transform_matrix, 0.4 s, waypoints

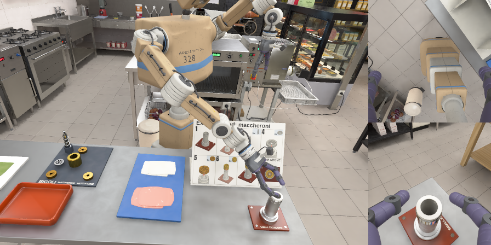R 683 -272 173, 85 1 -53, 1 -100 1, 53, tips 0 -35 146, 0 34 146. L 393 115 436, 0 0 -100, 0 -100 0, 126, tips 0 75 146, 0 -74 147. Base. Camera 735 -926 766, -51 68 -53, 78 62 6
right matrix: 0.528 0.013 0.849 0.683 0.013 -1.000 0.007 -0.272 0.849 0.008 -0.528 0.173; gripper: 0.053; thumb: 0.000 -0.035 0.146; index: 0.000 0.034 0.146
left matrix: 1.000 0.000 -0.002 0.393 0.000 -1.000 0.002 0.115 -0.002 -0.002 -1.000 0.436; gripper: 0.126; thumb: 0.000 0.075 0.146; index: 0.000 -0.074 0.147
base: 0.000 0.000 0.000

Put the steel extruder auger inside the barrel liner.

right matrix: 0.529 0.013 0.849 0.683 0.014 -1.000 0.007 -0.271 0.849 0.008 -0.529 0.173
left matrix: 1.000 0.000 -0.002 0.394 0.000 -1.000 0.001 0.116 -0.002 -0.001 -1.000 0.436
base: -0.001 0.000 -0.005
